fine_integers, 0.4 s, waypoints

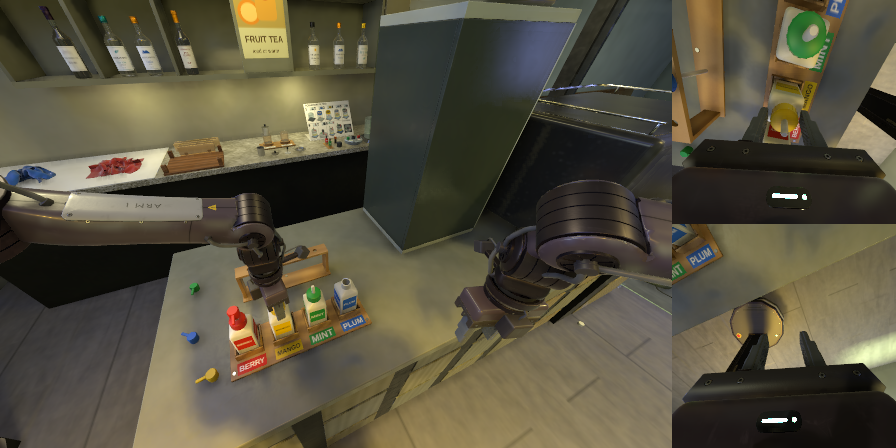R 341 -262 221, 0 0 -100, 8 -100 0, 44. L 450 147 132, 0 0 -100, -87 -49 0, 45. Base. Camera 142 -1 645, 78 0 -63, 0 -100 0
34091,-26246,22116,-31369,-1333,6,4424,45030,14730,13218,27130,-15821,-54,4505,0,0,0

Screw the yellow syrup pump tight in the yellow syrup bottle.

34060,-26281,22155,-31379,-1337,-1,4424,45033,14624,13302,27130,-15826,-63,3005,3,1,-3
